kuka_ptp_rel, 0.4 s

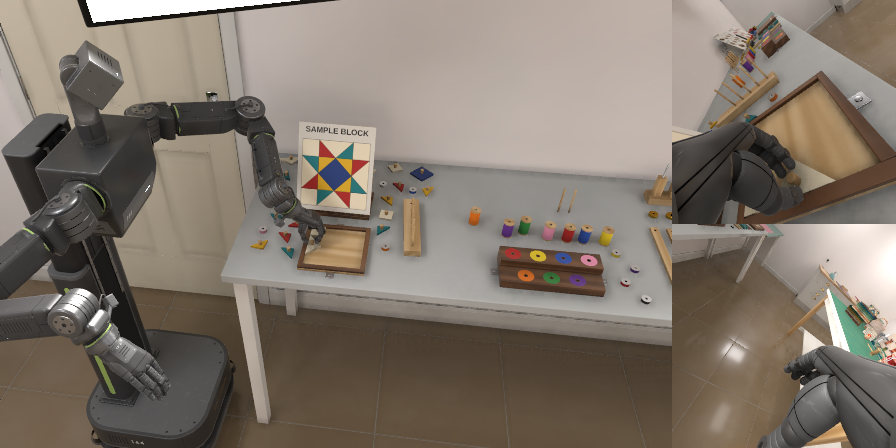R joints 103 114 -89 118 -99 68 -164, 356 -522 219, 0 0 -100, 98 -21 0, 81, tips 13 -10 103, 18 89 104, 3 90 105, -11 90 102, -24 88 86. L joints 82 36 -105 101 40 -71 96, 562 136 34, 0 0 -100, -96 -27 0, 17, tips 13 -24 105, 20 -54 105, 5 -54 106, -8 -35 54, -18 -33 49. Torso joints 738. Base. Camera 845 -1132 1200, -12 75 -65, 99 15 -1

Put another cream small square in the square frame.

R: PTP_REL {A1 0.01, A2 0.02, A3 0.05, A4 0.08, A5 -0.02, A6 0.05, A7 0.05}
L: PTP_REL {A1 3.36, A2 6.59, A3 1.07, A4 7.32, A5 2.20, A6 0.92, A7 -6.08}
L: GRIP(18.2)
L: SET_ring({ring_x 0.0, ring_y 1.0, ring_z 0.9})
